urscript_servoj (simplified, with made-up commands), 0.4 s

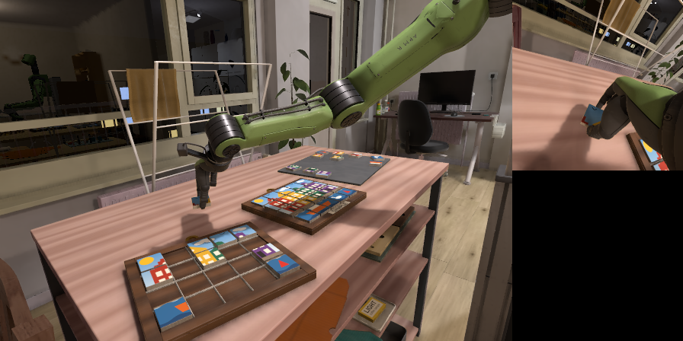R joints 16 48 60 -85 106, 397 -678 66, 10 -20 -98, -50 -86 12, 25, tips 15 19 125, 15 73 125, 7 45 64, -10 42 56. Torso joints 811. Base. Camera 795 -104 335, -70 -66 -29, -68 74 -5
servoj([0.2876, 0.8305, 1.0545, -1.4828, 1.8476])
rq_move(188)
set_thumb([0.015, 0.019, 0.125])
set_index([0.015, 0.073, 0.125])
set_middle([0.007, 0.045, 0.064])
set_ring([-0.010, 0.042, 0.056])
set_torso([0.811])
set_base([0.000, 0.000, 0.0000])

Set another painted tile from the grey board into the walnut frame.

servoj([0.2852, 0.8324, 1.0543, -1.4794, 1.8494])
rq_move(229)
set_thumb([0.016, 0.032, 0.123])
set_index([0.016, 0.061, 0.123])
set_middle([0.007, 0.045, 0.063])
set_ring([-0.010, 0.042, 0.057])
set_base([0.000, 0.000, 0.1670])
